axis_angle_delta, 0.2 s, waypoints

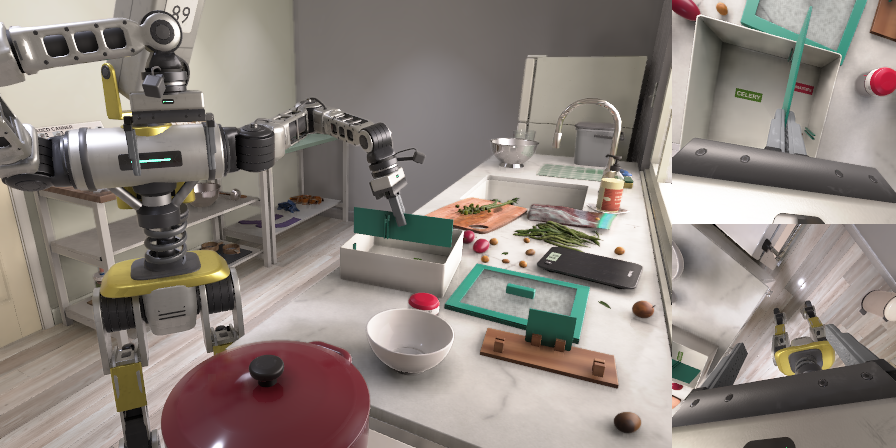R 276 39 343, 0 0 -100, 0 -100 0, 110. L 170 547 146, 25 25 -93, 70 -71 0, 2. Base. Camera 1101 10 504, -88 34 -33, 37 93 0

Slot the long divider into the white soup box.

right position: 0.0 0.0 0.0
left position: 0.0 0.1 -1.2; rotation: 0.50 0.09 0.86 0.1; gripper: 0.0
base: 0.0 0.0 0.0
